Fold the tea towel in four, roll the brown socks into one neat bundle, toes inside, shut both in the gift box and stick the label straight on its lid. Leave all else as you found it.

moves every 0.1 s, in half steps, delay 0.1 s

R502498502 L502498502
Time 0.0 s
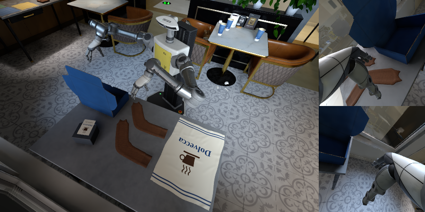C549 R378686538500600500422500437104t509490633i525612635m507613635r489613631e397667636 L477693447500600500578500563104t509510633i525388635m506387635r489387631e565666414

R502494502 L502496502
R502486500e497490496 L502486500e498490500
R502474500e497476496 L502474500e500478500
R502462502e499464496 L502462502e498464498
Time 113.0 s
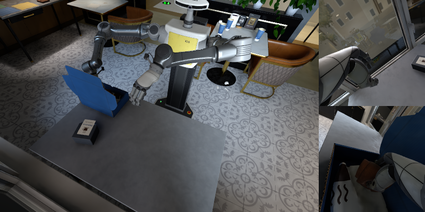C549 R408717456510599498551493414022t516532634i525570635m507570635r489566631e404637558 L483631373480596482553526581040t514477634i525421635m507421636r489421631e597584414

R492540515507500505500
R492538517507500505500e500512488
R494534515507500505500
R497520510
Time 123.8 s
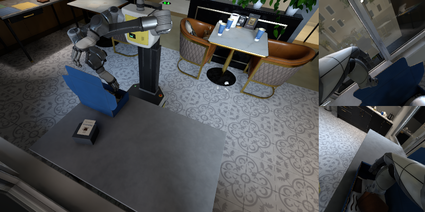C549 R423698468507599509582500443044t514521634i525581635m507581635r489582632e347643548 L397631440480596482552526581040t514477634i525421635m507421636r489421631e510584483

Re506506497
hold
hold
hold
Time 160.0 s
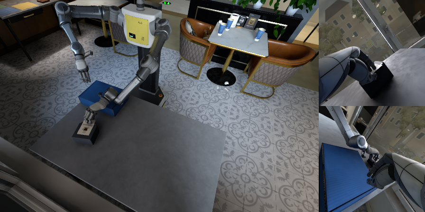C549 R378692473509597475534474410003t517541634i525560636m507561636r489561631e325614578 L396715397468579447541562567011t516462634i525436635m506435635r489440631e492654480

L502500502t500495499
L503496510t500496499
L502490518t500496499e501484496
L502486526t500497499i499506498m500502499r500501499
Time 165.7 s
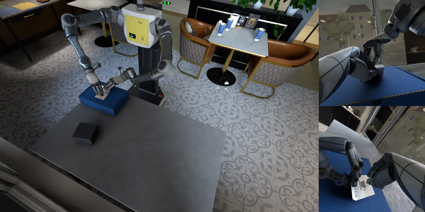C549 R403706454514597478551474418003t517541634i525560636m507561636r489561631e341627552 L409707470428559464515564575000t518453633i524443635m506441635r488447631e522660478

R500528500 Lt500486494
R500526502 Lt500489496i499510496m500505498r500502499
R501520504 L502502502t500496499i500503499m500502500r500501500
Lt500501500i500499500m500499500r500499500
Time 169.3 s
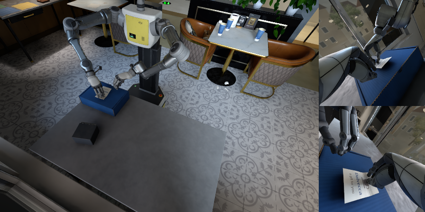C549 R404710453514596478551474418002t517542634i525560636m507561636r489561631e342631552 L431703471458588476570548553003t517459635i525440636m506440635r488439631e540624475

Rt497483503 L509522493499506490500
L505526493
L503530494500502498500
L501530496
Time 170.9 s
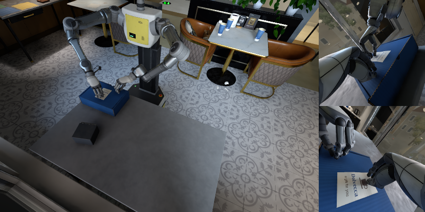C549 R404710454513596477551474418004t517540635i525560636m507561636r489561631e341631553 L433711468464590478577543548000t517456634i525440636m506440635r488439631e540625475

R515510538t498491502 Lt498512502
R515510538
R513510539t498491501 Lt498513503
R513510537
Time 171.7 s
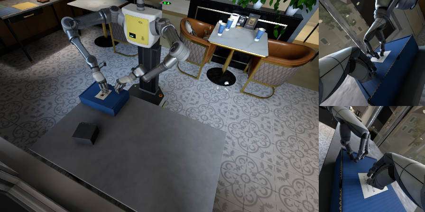C549 R409710467513596477551474418004t517540634i525560636m507561636r489561631e336632559 L433711468464590477577543548001t517457633i525440636m506440635r488439631e540625475

R510508525 Lt497515504
Rt499493502
hold
Lt497516503
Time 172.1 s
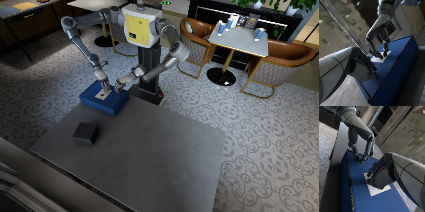C549 R411710471514596477551474418003t517541634i525560636m507561636r489561631e335633560 L433710468464590477577543548001t517457635i525440636m506440635r488439631e540624475

Rt499493502
R500502502t498491502i500503500m500502500r500502500 L500504502t497518503i500499500m500499500
R499474504t498486502i500506500m500505500r500505500 L502476502t496522502i500496500m500496500r500496500
R495440509t497482501i500509500m500508500r500508500 L510444503t496526501i500492500m500493500r500493500
R485424524t498490499i500510500m500510500r500510500 L527428506t497520499i500490500m500490500r500490500e532440514
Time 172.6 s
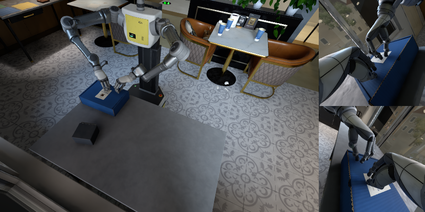C549 R411709471514597478551474418013t516534636i525563636m507563635r489563631e335631560 L433709468464591478577542548012t516466636i525439636m506438635r488438631e540623476

R476430542i500511500m500511500r500510500 L544430512t500501498i500489500m500489500r500490500
R466438549t500497499i500511500m500511500r500511500 L556436512i500489500m500489500r500489500
R463442552t499494499i500511500m500511500r500511500 L562442510t500498499i500489500m500490500r500489500
R461444552 L564446507t500503499i500491500m500491500r500491500
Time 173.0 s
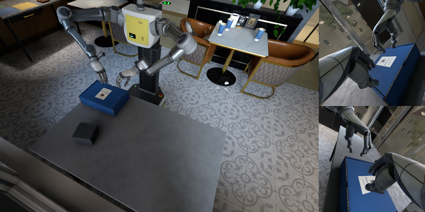C549 R406694478514596477551473418037t514524635i525576636m507577635r489577631e330617568 L442694469464590477577543548038t514480635i525425636m506425635r488425631e551611480

R462448550 L560448508e567462543
R476468532 L537466507
hold
R498500500
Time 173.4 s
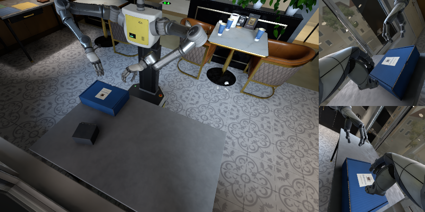C549 R399684488514596477551473418049t513518634i525584636m507584635r489584631e326607580 L454684471464590477577543548050t513482634i525416636m506416635r488416631e566604489

hold
hold
hold
R501498506 L501498506
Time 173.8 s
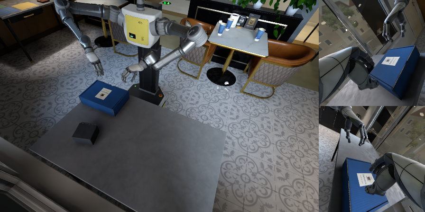C549 R399684487514597478551474418049t513518634i525584636m507584635r489584631e326606580 L453684470464591478577542548050t513482634i525416636m506416635r488416631e565604489

R499498506 L501498506
hold
hold
hold
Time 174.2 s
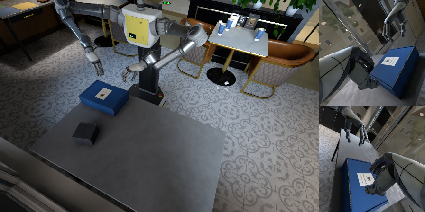C549 R399684488514597478551474418049t513518634i525584636m507584635r489584631e326606580 L453684471464591478577542548050t513482634i525416636m506416635r488416631e565604489

hold
hold
hold
hold
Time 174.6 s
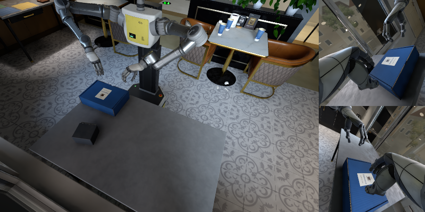C549 R399684488514597478551474418049t513518634i525584636m507584635r489584631e326606580 L453684471464591478577543548050t513482634i525416636m506416635r488416631e565604489

hold
hold
hold
hold
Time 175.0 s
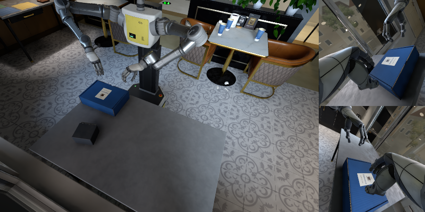C549 R399684488514597478551474418049t513518634i525584636m507584635r489584631e326606580 L453684471464591478577543548050t513482634i525416636m506416635r488416631e565604489

done
